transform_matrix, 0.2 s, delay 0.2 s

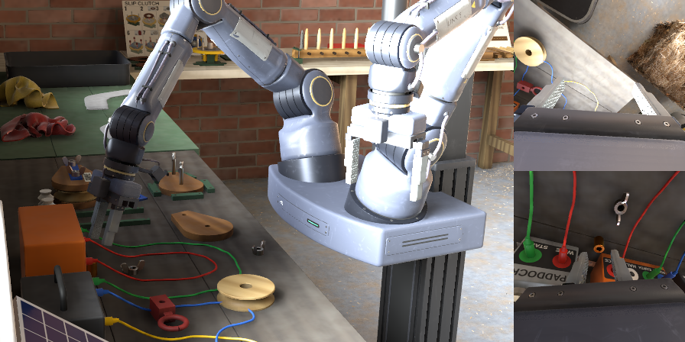R 588 -59 78, 32 9 -94, -26 96 0, 36. L 261 403 285, 0 0 -100, -39 92 0, 110. Base. Camera 1042 1470 695, -44 -85 -29, -89 45 3
right matrix: -0.910 -0.263 0.321 0.588 -0.249 0.965 0.086 -0.059 -0.332 -0.002 -0.943 0.078; gripper: 0.036
left matrix: -0.921 -0.389 0.001 0.261 -0.389 0.921 -0.005 0.403 0.001 -0.005 -1.000 0.285; gripper: 0.110
base: 0.000 0.000 0.000

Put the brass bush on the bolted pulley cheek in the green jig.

right matrix: -0.908 -0.261 0.327 0.593 -0.247 0.965 0.086 -0.059 -0.338 -0.003 -0.941 0.069
left matrix: -0.921 -0.388 -0.001 0.260 -0.388 0.921 -0.002 0.402 0.002 -0.001 -1.000 0.285
